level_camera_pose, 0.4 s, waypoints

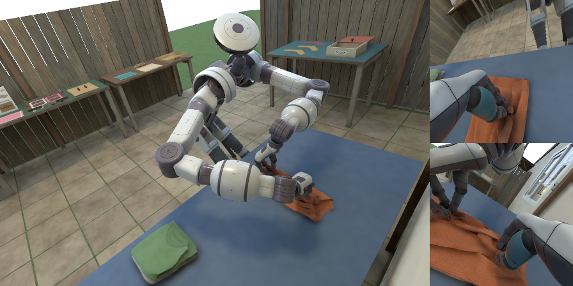R 260 787 689, 19 96 19, 73 -26 63, 9, tips 22 43 153, 29 73 156, 5 73 154. L 162 788 860, 27 96 -8, 95 -28 -15, 0, tips 20 -48 154, 32 -61 154, 6 -61 153. Base. Camera 828, -8 56 83, 99 15 0
R565697422519596519573474563009t500500500i500500500m500500500 L540697465527596492595472485000t500500500i500500500m500500500 B500500500

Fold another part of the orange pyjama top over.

R565696422518597517574475563041t500483501i500516499m501516500 L539697465526596492595473486000t504469487i496519492m501507496 B499500500
